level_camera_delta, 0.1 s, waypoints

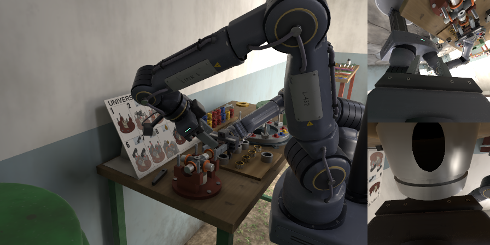R 98 429 910, -57 1 -82, 82 2 -57, 39. L 71 281 682, 65 67 36, -17 -33 93, 44. Base. Camera 1375, 0 34 94, 100 -1 0

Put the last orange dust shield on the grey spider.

R496501497499501499490 L500500499501499500500 B501500500
